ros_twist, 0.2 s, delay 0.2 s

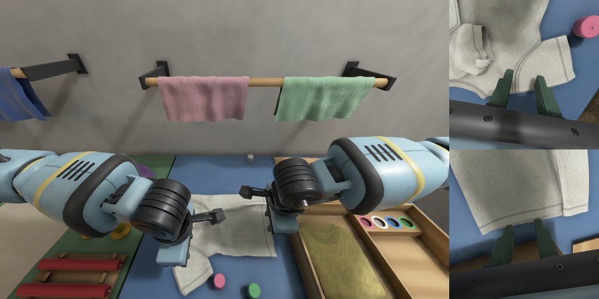R 427 -130 59, 16 0 -99, 99 -2 16, 30. L 365 96 57, 10 0 -100, -99 1 -10, 33. Base. Head 0 38. Camera 214 0 482, 79 0 -61, 0 -100 0

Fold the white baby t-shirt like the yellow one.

right_twist: {linear: {x: -0.082, y: 0.001, z: -0.037}, angular: {x: 0.04, y: 0.25, z: -0.01}}
right_gripper: {position: 0.030}
left_twist: {linear: {x: -0.094, y: -0.016, z: -0.036}, angular: {x: 0.00, y: 0.14, z: 0.00}}
left_gripper: {position: 0.033}
cmd_vel: {linear: {x: 0.000, y: 0.000}, angular: {z: 0.00}}
head: {pan: 0.00, tilt: 0.00}
